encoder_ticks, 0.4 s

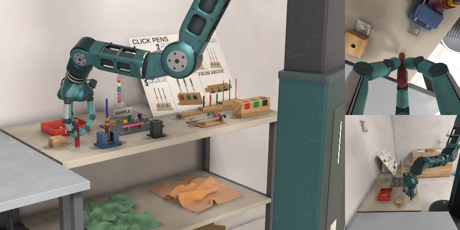R joints -15 19 79 -25 -67 -139, 541 78 62, 0 0 -100, -92 38 0, 8, tips 0 -13 152, 10 6 152, -11 7 152. Torso joints 725. Base. Camera -514 1266 504, 51 -82 -24, -85 -53 0
1878,2267,2951,1763,1285,461,8,0,-13,152,10,6,152,-11,7,152,725,0,0,2048

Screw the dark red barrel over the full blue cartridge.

1879,2267,2957,1764,1279,458,0,0,-6,148,0,0,146,-1,1,146,766,0,0,2048
